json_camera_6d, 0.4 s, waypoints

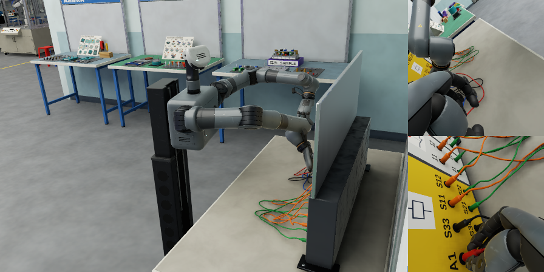R 552 142 1636, 90 32 -29, -39 89 -23, 0, tips 16 36 123, 24 58 125, 6 45 122, -13 40 59. L 511 -58 1951, 6 92 39, 42 -38 82, 14, tips 17 -25 108, 26 -67 109, 6 -43 75, -13 -40 66. Base. Camera 921, -6 -92 -39
{"right": {"position": [0.552, 0.142, 1.636], "rotation": [-0.181, -0.324, -0.929, -0.393, 0.889, -0.234], "gripper": 0.000, "thumb": [0.016, 0.036, 0.123], "index": [0.024, 0.058, 0.125], "middle": [0.006, 0.045, 0.122], "ring": [-0.013, 0.040, 0.059]}, "left": {"position": [0.511, -0.058, 1.951], "rotation": [-0.904, -0.115, 0.411, 0.422, -0.378, 0.824], "gripper": 0.014, "thumb": [0.017, -0.025, 0.108], "index": [0.026, -0.067, 0.109], "middle": [0.006, -0.043, 0.075], "ring": [-0.013, -0.040, 0.066]}, "base": [0.000, 0.000, 0.000]}

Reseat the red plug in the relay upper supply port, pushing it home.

{"right": {"position": [0.534, 0.140, 1.645], "rotation": [-0.179, -0.324, -0.929, -0.394, 0.889, -0.234], "gripper": 0.000, "thumb": [0.021, 0.066, 0.110], "index": [0.022, 0.038, 0.117], "middle": [0.006, 0.034, 0.116], "ring": [-0.013, 0.041, 0.057]}, "left": {"position": [0.511, -0.058, 1.951], "rotation": [-0.904, -0.115, 0.411, 0.422, -0.378, 0.824], "gripper": 0.014, "thumb": [0.017, -0.024, 0.108], "index": [0.026, -0.067, 0.109], "middle": [0.006, -0.043, 0.075], "ring": [-0.013, -0.040, 0.066]}, "base": [0.000, 0.000, 0.000]}
